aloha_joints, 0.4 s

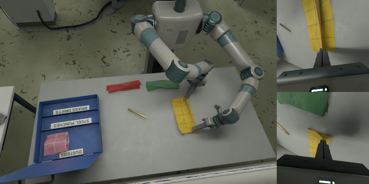R joints 100 -16 -116 109 80 -91 -59, 453 85 932, 41 -33 -85, 1 93 -36, 2. L joints 74 31 -80 80 98 -67 -137, 694 74 930, 0 -51 -86, 0 86 -51, 2. Torso joints 753. Base. Camera 939 -376 2045, -45 8 -89, 12 99 4
[1.297, 0.544, -1.404, 1.399, 1.718, -1.162, -2.388, 0.01, 1.738, -0.277, -2.023, 1.901, 1.395, -1.588, -1.031, 0.01, 0.753, 0.000, 0.000, 0.000]

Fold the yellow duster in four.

[1.213, 0.589, -1.351, 1.370, 1.781, -1.106, -2.521, 0.00, 1.674, -0.333, -2.043, 1.804, 1.385, -1.629, -1.070, 0.00, 0.754, 0.000, 0.000, 0.000]
